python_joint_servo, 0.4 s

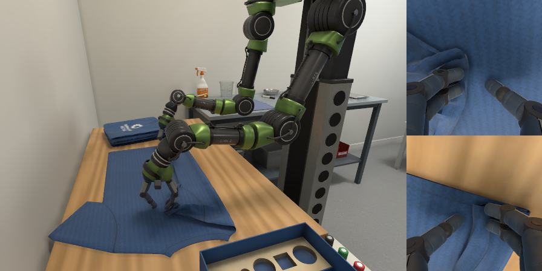R joints 10 3 102 -158 71 -34, 535 -264 826, -1 0 -100, -92 -38 1, 27, tips 0 -22 145, 12 21 146, -12 21 147. L joints 2 20 79 12 -62 162, 655 222 826, -2 0 -100, 97 -25 -2, 26, tips 0 22 145, 12 -21 146, -12 -21 147. Torso joints 633. Base. Camera 728 843 1284, -31 -88 -35, -94 33 0
right.servo_j([0.180, 0.048, 1.776, -2.766, 1.245, -0.587])
right.gripper.move(0.027)
right.move_thumb(0.000, -0.022, 0.145)
right.move_index(0.012, 0.021, 0.146)
right.move_middle(-0.012, 0.021, 0.147)
left.servo_j([0.037, 0.349, 1.380, 0.207, -1.074, 2.819])
left.gripper.move(0.026)
left.move_thumb(0.000, 0.022, 0.145)
left.move_index(0.012, -0.021, 0.146)
left.move_middle(-0.012, -0.021, 0.147)
torso.move(0.633)
base.move(0.000, 0.000, 0.000)

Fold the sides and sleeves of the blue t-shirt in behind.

right.servo_j([0.177, 0.076, 1.737, -2.758, 1.206, -0.596])
right.gripper.move(0.026)
right.move_thumb(0.000, -0.023, 0.145)
left.servo_j([0.042, 0.402, 1.294, 0.227, -1.016, 2.785])
left.move_index(0.012, -0.022, 0.147)
left.move_middle(-0.012, -0.022, 0.146)
